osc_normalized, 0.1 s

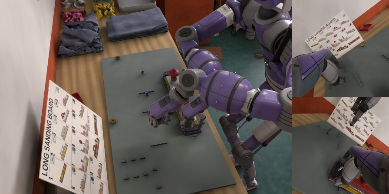R 431 179 41, -1 2 -100, 100 -2 -1, 36, tips 15 12 125, 15 80 125, 6 45 63, -11 43 55. L 570 230 160, 0 0 -100, -100 0 0, 16, tips 15 -25 124, 15 -69 126, 7 -43 74, -10 -40 66. Base. Camera 695 855 915, -9 -71 -70, -98 19 -7

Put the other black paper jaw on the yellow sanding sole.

[0.000, 0.000, 0.000, 0.000, 0.000, 0.000, 0.21, -0.001, -0.016, 0.001, 0.001, 0.016, 0.001, 0.000, 0.000, 0.000, 0.000, 0.000, 0.000, 0.000, 0.000, 0.000, 0.000, 0.000, 0.000, 0.68, 0.000, 0.000, 0.000, 0.000, 0.000, 0.000, 0.000, 0.000, 0.000, 0.000, 0.000, 0.000, 0.000, 0.000, 0.000]
